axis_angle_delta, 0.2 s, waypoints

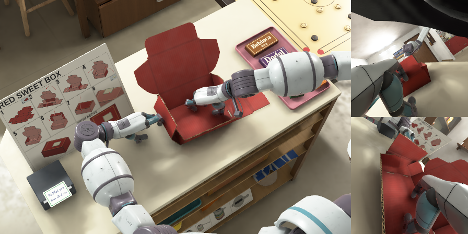R 721 20 8, 9 -4 -100, 71 70 4, 34, tips 23 21 138, 23 97 140, 8 54 93. L 738 234 49, -7 -62 -78, 9 77 -63, 34, tips 24 -20 139, 23 -96 141, 8 -54 93. Base. Camera -32 662 1627, 42 -29 -86, -55 -84 1

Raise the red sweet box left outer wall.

right position: -0.1 -0.2 -1.9; rotation: -0.70 0.69 -0.17 2.0; gripper: 3.7; thumb: 0.3 0.0 0.1; index: 0.0 0.5 0.4
left position: -0.1 -2.8 0.0; rotation: -1.00 0.00 0.00 1.0; gripper: 3.5; thumb: 0.0 0.0 0.0; index: 0.0 0.0 0.0; middle: 0.0 0.0 0.0
base: 0.0 0.0 0.0
